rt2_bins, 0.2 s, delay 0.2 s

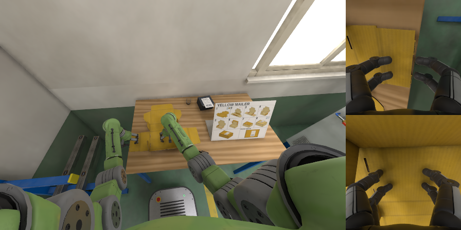R 495 -29 17, 1 1 -100, -1 100 1, 84, tips 18 -51 146, 18 49 146, -18 51 147, -18 -34 146. L 502 251 8, 0 -21 -98, 0 98 -21, 44, tips 19 30 131, 18 -30 130, -18 -30 131, -18 30 131. Base. Head -7 53. Camera 102 -6 826, 60 -8 -80, -12 -99 0

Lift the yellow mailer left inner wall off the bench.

0 128 128 128 128 128 128 78 128 128 128 128 129 128 128 128 128 128 124 126 128 128 128 128 128 128 166 128 128 128 128 128 128 128 128 128 128 128 128 128 128 128 128 128
